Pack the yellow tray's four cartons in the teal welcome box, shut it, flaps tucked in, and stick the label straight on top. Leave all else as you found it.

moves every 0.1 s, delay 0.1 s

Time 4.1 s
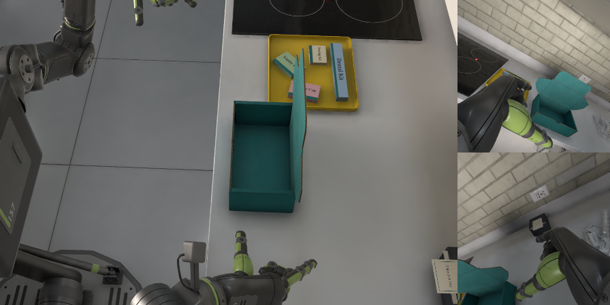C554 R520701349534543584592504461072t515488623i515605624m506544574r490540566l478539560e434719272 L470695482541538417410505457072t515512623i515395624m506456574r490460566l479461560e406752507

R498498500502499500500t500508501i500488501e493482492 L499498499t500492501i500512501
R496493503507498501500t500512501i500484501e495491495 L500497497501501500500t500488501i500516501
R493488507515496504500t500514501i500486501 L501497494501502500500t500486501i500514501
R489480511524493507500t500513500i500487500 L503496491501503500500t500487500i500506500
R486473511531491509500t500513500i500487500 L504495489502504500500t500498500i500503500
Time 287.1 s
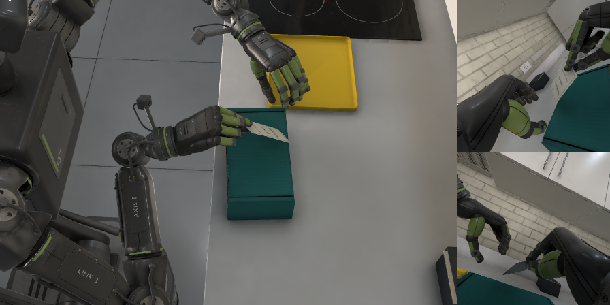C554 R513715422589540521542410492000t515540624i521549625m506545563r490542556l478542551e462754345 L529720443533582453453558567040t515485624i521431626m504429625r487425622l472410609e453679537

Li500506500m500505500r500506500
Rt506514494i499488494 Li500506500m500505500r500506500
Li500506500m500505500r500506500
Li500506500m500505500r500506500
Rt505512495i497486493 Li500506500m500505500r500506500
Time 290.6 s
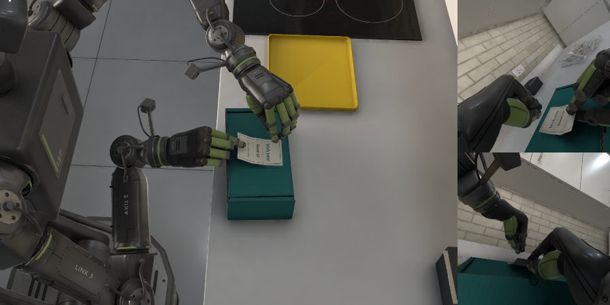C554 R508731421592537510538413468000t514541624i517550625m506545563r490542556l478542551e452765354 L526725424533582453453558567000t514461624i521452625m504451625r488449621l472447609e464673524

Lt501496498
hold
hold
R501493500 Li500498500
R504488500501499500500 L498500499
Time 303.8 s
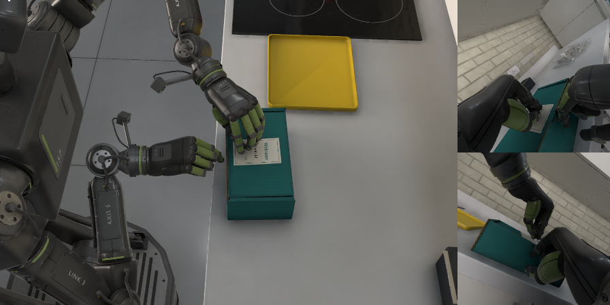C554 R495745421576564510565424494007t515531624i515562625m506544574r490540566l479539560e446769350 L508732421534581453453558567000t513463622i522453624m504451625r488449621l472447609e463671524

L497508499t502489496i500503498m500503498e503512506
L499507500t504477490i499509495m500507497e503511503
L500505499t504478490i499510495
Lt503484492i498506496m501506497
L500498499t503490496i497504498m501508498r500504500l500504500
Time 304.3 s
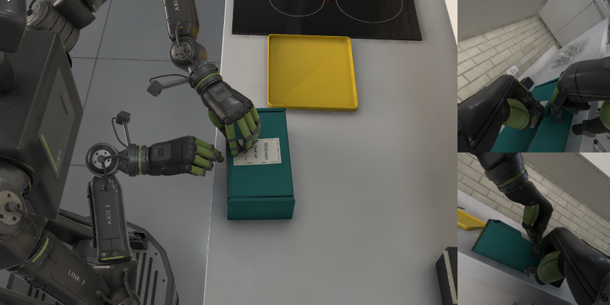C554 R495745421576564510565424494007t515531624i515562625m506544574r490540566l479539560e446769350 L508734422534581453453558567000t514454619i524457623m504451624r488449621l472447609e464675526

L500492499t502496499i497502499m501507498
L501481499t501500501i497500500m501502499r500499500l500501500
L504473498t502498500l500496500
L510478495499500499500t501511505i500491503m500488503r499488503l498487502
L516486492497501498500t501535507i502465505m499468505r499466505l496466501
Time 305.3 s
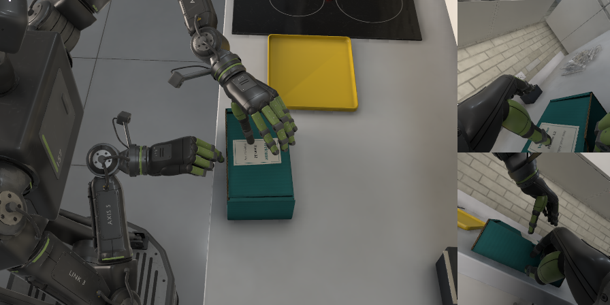C554 R495745421576564510565424494007t515531624i515562625m506544574r490540566l479539560e446769350 L521721416536577447456564563096t515511623i521398626m504398627r487394622l472399604e466675523

L510498497i500496499r500499499
L509499498
L509499497
L509499497
L509500498
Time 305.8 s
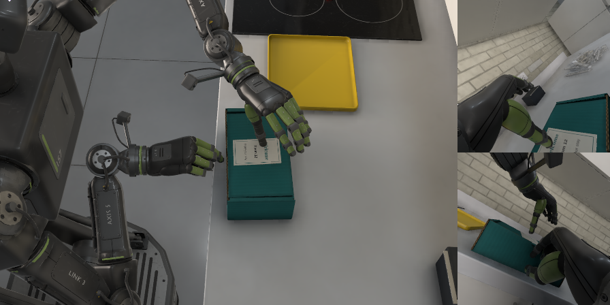C554 R495745421576564510565424494007t515531624i515562625m506544574r490540566l479539560e446769350 L527721415537576447456565562096t515512623i521396625m504394625r487393621l472399604e469677521

L509500498
L509499497
L509499497
L508500498
hold
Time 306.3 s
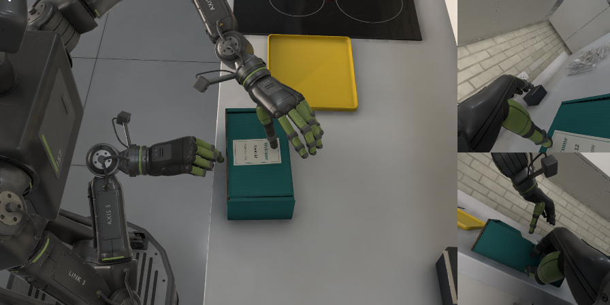C554 R495745421576564510565424494007t515531624i515562625m506544574r490540566l479539560e446769350 L532721414537576447456565562096t515512623i521396625m504394625r487393621l472399604e471680519

L501499499
hold
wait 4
R498499500
hold
hold
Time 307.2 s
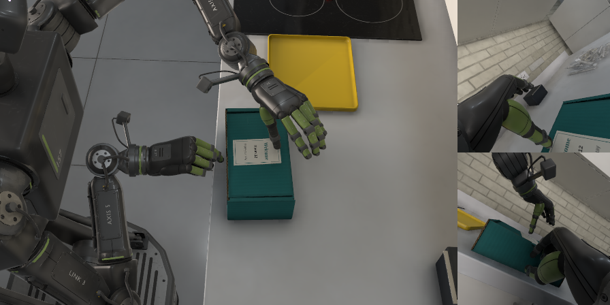C554 R494745421576564510565424494007t515531624i515562625m506544574r490540566l479539560e446769351 L533721414537576447456565562096t515512623i521396625m504394625r487393621l472399604e471680519

hold
L499501500500499499500
L499503500499499499500
L499505499
L498505499500500499500
L492503499
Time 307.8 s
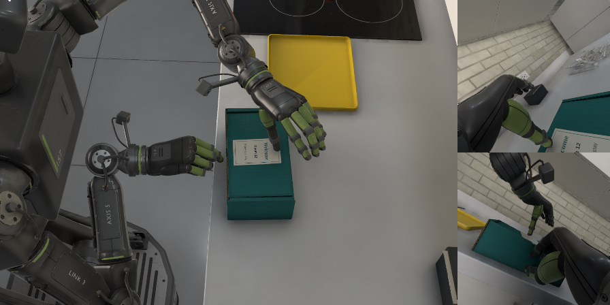C554 R494745421576564510565424494007t515531624i515562625m506544574r490540566l479539560e446769351 L533723414538575446456566561096t515511623i521396625m504394625r487393621l472399604e472682520

L484501499t500501500
L479501499
L477500499t501503499e494491503
L476500499
L476500499t501503499
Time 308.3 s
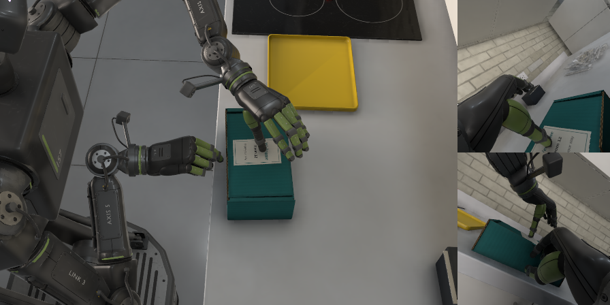C554 R494745421576564510565424494007t515531624i515562625m506544574r490540566l479539560e446769351 L523724414538575447456566561096t515512623i521396625m504394625r487393621l472399604e469679522

L477500499
L478499498
L481499499
L486498499t501501500
L494492498t500499500
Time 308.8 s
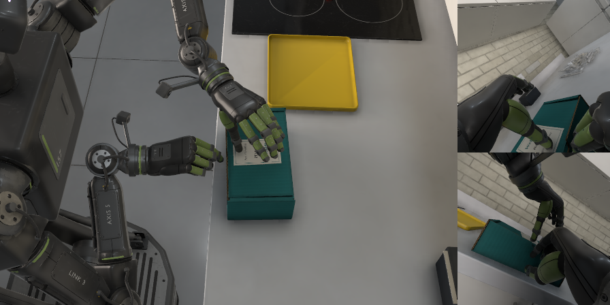C554 R494745421576564510565424494007t515531624i515562625m506544574r490540566l479539560e446769351 L513724414538575447456566561096t515514623i521396625m504394625r487393621l472399604e467677523

L504486497
L522487494e504492491
L537491491e512500485
L542498488e517509483
L539503489e518514482
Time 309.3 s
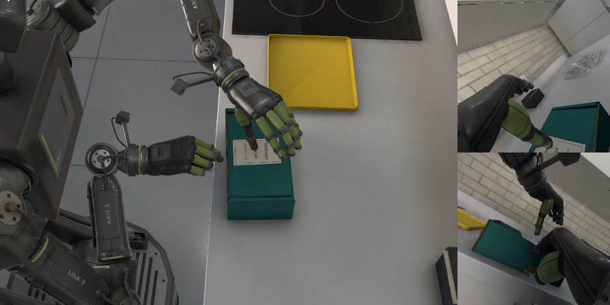C554 R494745421576564510565424494007t515531624i515562625m506544574r490540566l479539560e446769351 L526720410538576447456566562096t515512623i521396625m504394625r487393621l472399604e471675518

L525508493
L508511498
L492508500
L483502500
L476500499
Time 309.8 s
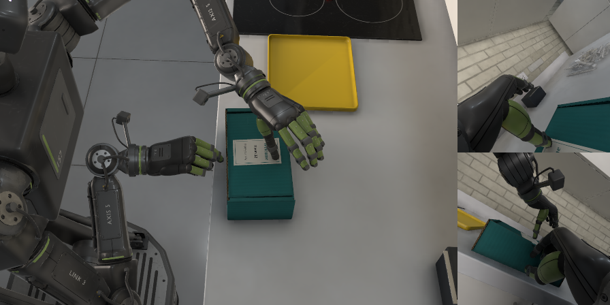C554 R494745421576564510565424494007t515531624i515562625m506544574r490540566l479539560e446769351 L530724409538575447456566561096t515511623i521396625m504394625r487393621l472399604e473680516

L473500499
L472500499
L472500499e494491503
L473500499e495491502
L476498499
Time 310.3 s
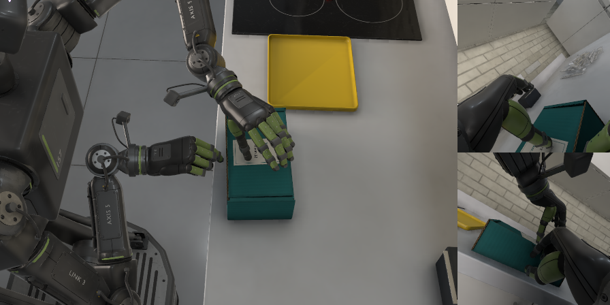C554 R494745421576564510565424494007t515531624i515562625m506544574r490540566l479539560e446769351 L515724409538575447456566561096t515512623i521396625m504394625r487393621l472398604e470676518

L489491501
L504486504
L522487510
L536492516
L542498521
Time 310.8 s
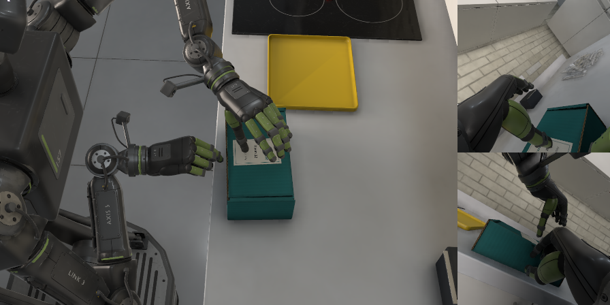C554 R494745421576564510565424494007t515531624i515562625m506544574r490540566l479539560e446769351 L521719413538575447456566562096t515512623i521396625m504394625r487393621l472398604e468675521

L540503522
L525508514
R499499499 L508512505
L492508499
L482502498
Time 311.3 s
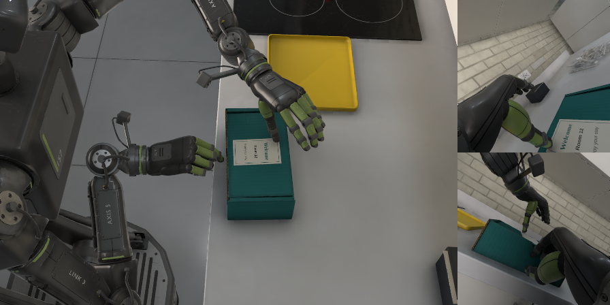C554 R495745421576564510565424494007t515531624i515562625m506544574r490540566l479539560e446769351 L532724419538575446456566561096t514511623i521396625m504394625r487393621l472398604e469684525

L476500498t501501500e493491505
L473500499e492490505
L471500499e492492505
L472500499e492493505
L473500499
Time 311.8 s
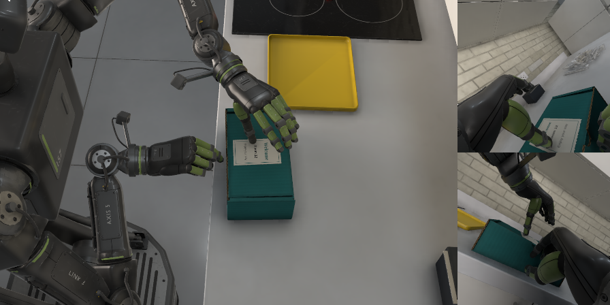C554 R495745421576564510565424494007t515531624i515562625m506544574r490540566l479539560e446769351 L518724419538575447456566561096t515511623i521396625m504394625r487393621l472398603e465680527

L476499498
L485499498t501502499
Lt500501500
hold
hold
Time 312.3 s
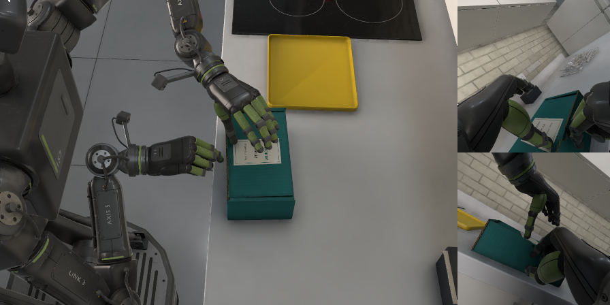C554 R495745421576564510565424494007t515531624i515562625m506544574r490540566l479539560e446769351 L512724419538575447456566561096t515513623i521396625m504394625r487393621l472397603e463678528

Lt500499500
hold
hold
L500501499
L501502499
L500503499
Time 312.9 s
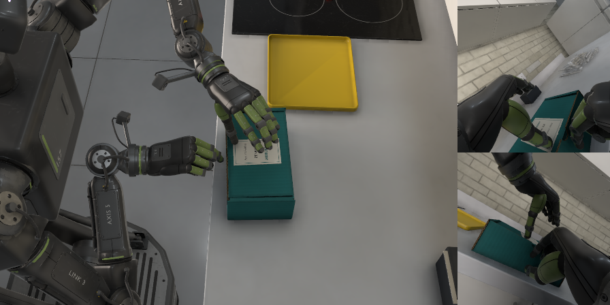C554 R494745421576564510565424494007t515531624i515562625m506544574r490540566l479539560e446769351 L512724419538575447456566561096t516512623i521396625m504394625r487393621l472397603e463679528

L500504499
Lt499501500
hold
hold
Lt498503499
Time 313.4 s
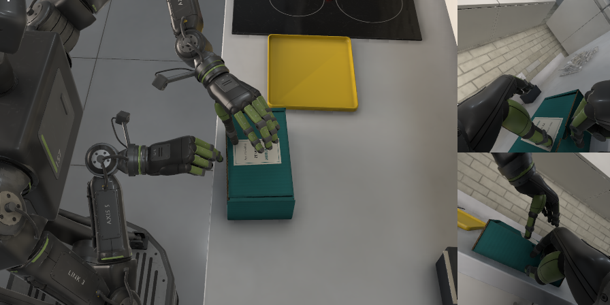C554 R494745421576564510565424494007t515531624i515562625m506544574r490540566l479539560e446769351 L512725419538576447456565562096t516510624i521396625m504394625r487393621l472397603e463678528

L501499499
L503490499
L514485499t498503498
L529487499t500501500
L539494499t501499501
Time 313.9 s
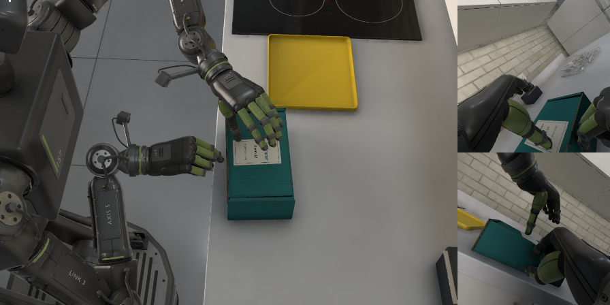C554 R494745421576564510565424494007t515531624i515562625m506544574r490540566l479539560e446769351 L516721419538576447456566562096t514514622i521396625m504394625r487393621l472397603e464677527

L543499500
L533505500
L516511500
L500511500
L488505499e498500503
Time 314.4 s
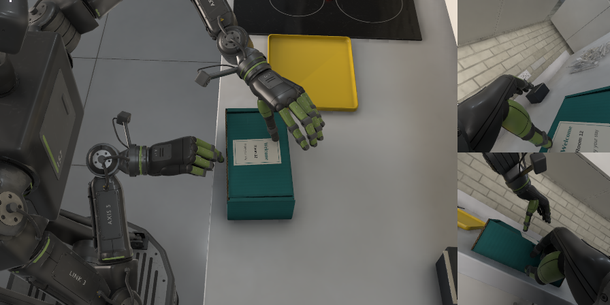C554 R495745421576564510565424494007t515531624i515562625m506544574r490540566l479539560e446769351 L533723419538575446456566561096t515512623i521396625m504394625r487393621l472397603e469685524

L479503499
L473503498
L471503499t503505499
L470503499
L471503499t504507498
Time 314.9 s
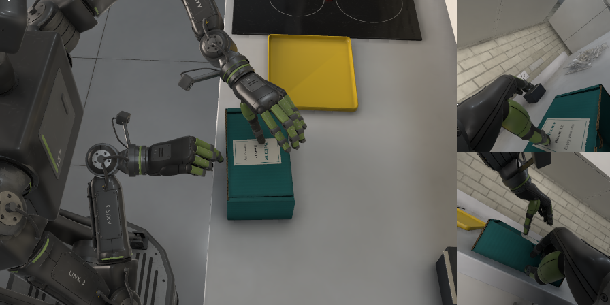C554 R494745421576564510565424494007t515531624i515562625m506544574r490540566l479539560e446769351 L521724419539575447457566561096t513508624i521396625m504394625r487393621l472397603e465681527

L472503498t504508497
L480498498t504508497e495493502
L492490497t504508497e496488499
L510485495t501503499e501490494
L529488492t499498501e510498488
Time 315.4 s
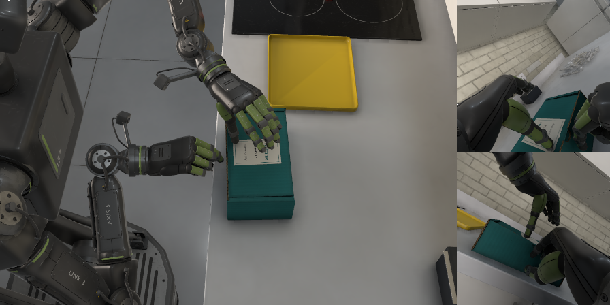C554 R494745421576564510565424494007t515531624i515562625m506544574r490540566l479539560e446769351 L513722419538575447456566562096t517516621i521396625m504394625r487393621l472397603e463677527

L540494490t498496502e516504484
L543499489e519509482
L533504491
L516511495
L499511499
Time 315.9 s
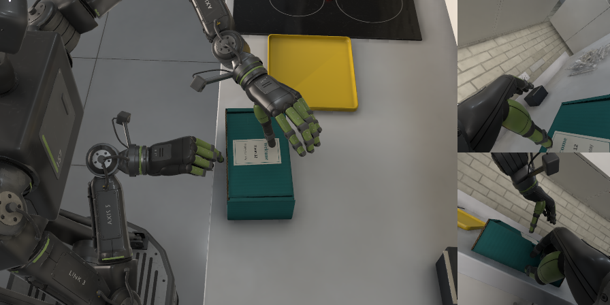C554 R495745421576564510565424494007t515531624i515562625m506544574r490540566l479539560e446769351 L533722414538576447456565562096t515512623i521396625m504394625r487393621l472397603e472682520

L487505500
L479503499
L474503499t502504499
L471503499
L470503499t503506498e494494505
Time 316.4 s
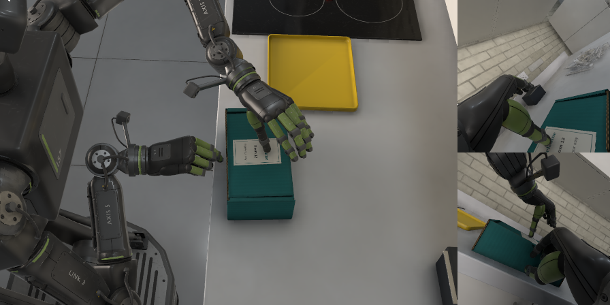C554 R494745421576564510565424494007t515531624i515562625m506544574r490540566l479539560e446769351 L524724414539575447457566562096t513508624i521396625m504394625r487393621l472397603e469681522

L471503499t503507498e495495503
L472503499e495496504
L480498499t503507498
L492490497t504508497
L510486495t502505499
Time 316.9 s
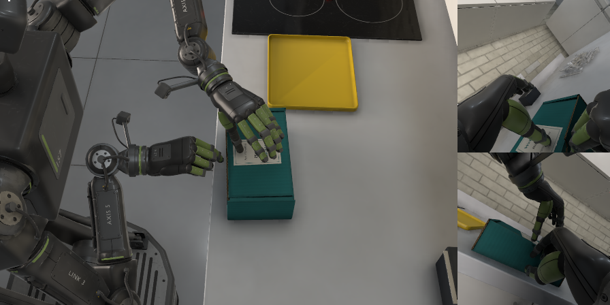C554 R494745421576564510565424494007t515531624i515562625m506544574r490540566l479539560e446769351 L513724414538576447456566562096t516514623i521396625m504394625r487393621l472397603e467677523

L529488493t499498501
L540493490t498496501
L543499488
L533504491
L516511496
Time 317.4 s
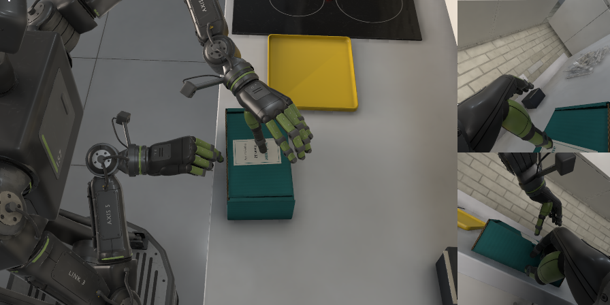C554 R495745421576564510565424494007t515531624i515562625m506544574r490540566l479539560e446769351 L530721409538576447456565562096t515512623i521396625m504394625r487393621l472397603e473680516

L499511499e504509499
L488506500
L479503499
L474502499t502504499
L471503499
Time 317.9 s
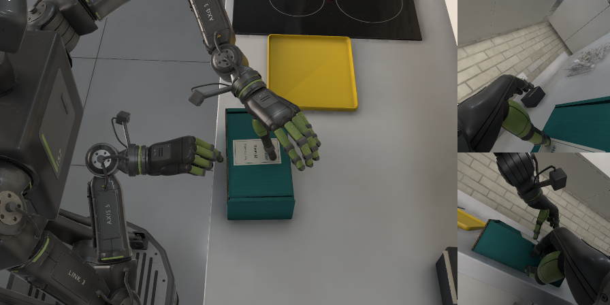C554 R494745421576564510565424494007t515531624i515562625m506544574r490540566l479539560e446769351 L527724409538575447456566561096t513509623i521396625m504394625r487393621l472397603e473680517

L470503499t503505499
L470503499t504506498e495494503
L472503499t504507498e496494502
L479502499
L489502499t505508497
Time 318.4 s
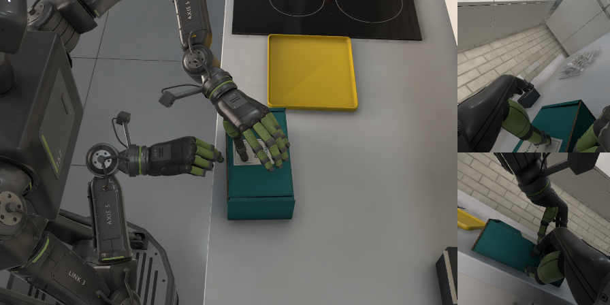C554 R495745421576564510565424494007t515531624i515562625m506544574r490540566l479539560e446769351 L513725408539575447457566562096t515509623i521396625m504394625r487393621l472397603e470677519

Lt505507497
Lt504506497
Lt503505498
Lt500504499
Lt500504499
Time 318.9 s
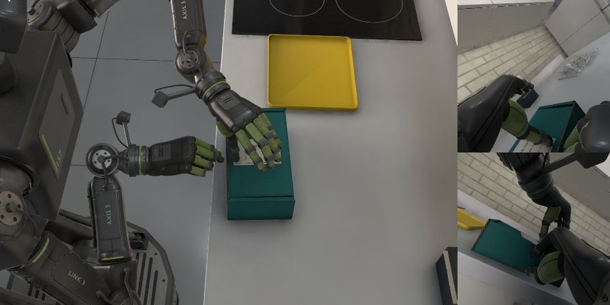C554 R495745421576564510565424494007t515531624i515562625m506544574r490540566l479539560e446769351 L512725408538575447457566562096t517511622i521396625m504394625r487393621l472397603e470677519

L498496500t503504498
L498485500t502504498
R497492498500502500500 L499475506t501502500
R494478496500506500500 L500472515t497499502
R493468494500509500500t500488500i499512500e503503534 L500473524
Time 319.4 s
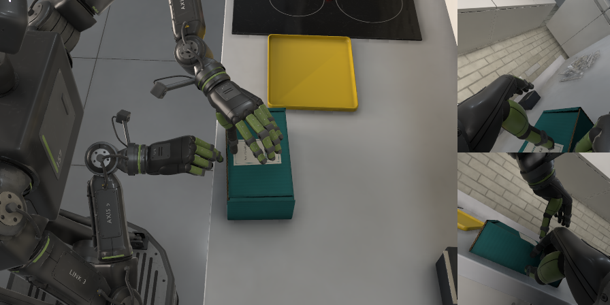C554 R494741420576564507565424491007t515531624i515562625m506544574r490540566l479539560e447769355 L512716411538576447456566562096t518514622i521396625m504394625r487393621l472397603e465671522

R496465490499510500500t500477500i499524500e497506538 L501474532t500499501
R505469480499508500500t500467500i499533500e493506526 L502475536t499499500
R518476469498504500500t500468498i500531498e499501500 L502475537
R528482461498501500500i501519497e508494477 L502475536
R535485458498500500500e511489464 L502475535t499500500
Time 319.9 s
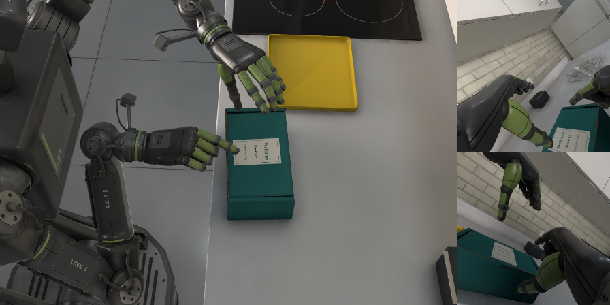C554 R500726408576565497564425486068t515491624i515604624m506544574r490540566l479539560e448770361 L513703431539575446457566561096t516512623i521396625m504394625r487393621l472397603e447667535

R534487458498499501500 L502475535500500501500
R530488459497499501500i500503499 L502475536
R525487460497499500500 L502477533
R522487460498499500500e500486462 L501481527e482503508
R522488459498499500500 L501488516
